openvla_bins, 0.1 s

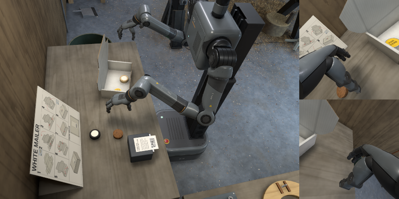R -154 -420 1519, -10 61 79, -99 -16 -1, 68, tips 17 4 123, 27 89 125, 6 89 124, -16 89 121. L -160 43 1211, -10 60 79, 99 12 3, 90, tips 17 7 124, 28 -100 125, 6 -100 125, -17 -100 121. Base. Camera 1105, 10 -61 -79

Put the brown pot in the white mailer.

128 128 128 128 128 128 180 128 128 128 128 128 128 128 128 128 128 128 128 128 144 118 130 116 114 240 128 128 128 128 128 128 128 128 128 128 128 128 128 128 128
